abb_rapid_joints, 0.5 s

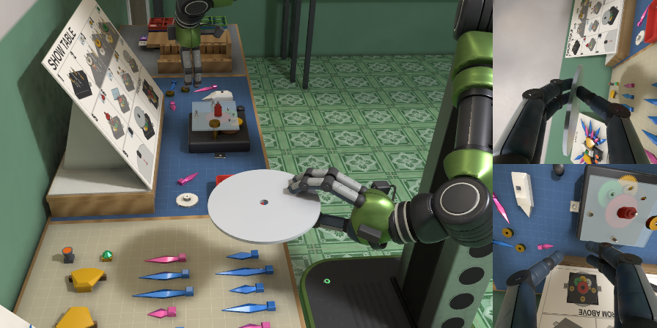R joints -10 14 72 -40 -85 -88, 553 -208 122, 1 0 -100, -21 98 0, 32, tips 0 -25 145, 12 24 147, -12 24 147. L joints 67 -13 77 61 -80 -115, 384 335 177, 88 -45 17, 15 -8 -98, 0, tips 0 9 144, 12 -7 146, -12 -6 146. Torso joints 825. Base. Camera 528 928 625, -9 -83 -56, -100 9 2
T_ROB_R: MoveAbsJ [-10.3,13.5,71.7,-40.4,-84.9,-87.9], vmax, fine, tool0;
T_ROB_R: g_MoveTo 32.3;
T_ROB_R: Set_thumb [0.0,-25.4,145.2];
T_ROB_R: Set_index [11.5,23.9,146.8];
T_ROB_R: Set_middle [-11.5,24.1,146.5];
T_ROB_L: MoveAbsJ [66.5,-13.3,77.0,61.3,-80.3,-114.7], vmax, fine, tool0;
T_ROB_L: g_MoveTo 0.0;
T_ROB_L: Set_thumb [0.0,8.6,143.8];
T_ROB_L: Set_index [11.5,-7.2,145.5];
T_ROB_L: Set_middle [-11.5,-6.4,145.6];
Set_torso [825.2];
Set_base [0.0,0.0,0.0];

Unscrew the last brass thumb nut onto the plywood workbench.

T_ROB_R: MoveAbsJ [-20.9,16.5,67.6,-34.5,-104.9,-60.8], vmax, fine, tool0;
T_ROB_R: g_MoveTo 32.1;
T_ROB_R: Set_thumb [0.0,-25.5,145.2];
T_ROB_R: Set_index [11.5,24.0,147.1];
T_ROB_R: Set_middle [-11.5,24.2,146.8];
T_ROB_L: MoveAbsJ [66.5,-13.3,77.0,61.3,-80.3,-114.8], vmax, fine, tool0;
T_ROB_L: Set_thumb [0.0,-16.4,129.7];
T_ROB_L: Set_index [11.5,19.5,129.0];
T_ROB_L: Set_middle [-11.5,15.7,133.5];
Set_base [0.2,-0.2,0.0];
